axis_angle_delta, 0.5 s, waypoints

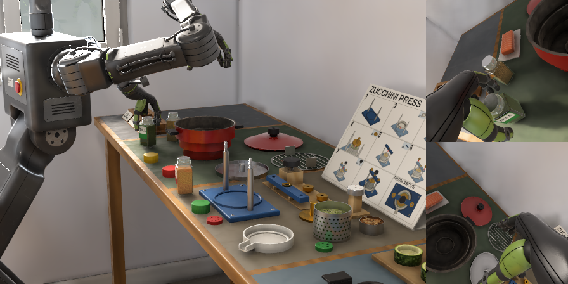R 468 -152 304, 0 0 -100, 100 0 0, 96, tips 15 -12 123, 21 106 124, 4 106 125, -13 107 122, -28 104 102. L 397 117 76, 1 1 -100, -95 -30 -1, 72, tips 15 -3 124, 24 -90 125, 6 -91 125, -10 -40 66, -21 -39 59. Base. Camera -587 -1830 611, 52 81 -27, 84 -54 -1

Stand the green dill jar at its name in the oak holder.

right position: 0.0 0.0 0.0
left position: 0.0 0.0 -0.1; gripper: 4.1; thumb: 0.0 -1.7 0.0; index: 0.0 1.7 0.0; middle: 0.1 1.8 0.0; ring: 0.0 0.0 0.0; little: 0.0 0.0 0.0
base: 0.0 0.0 0.0
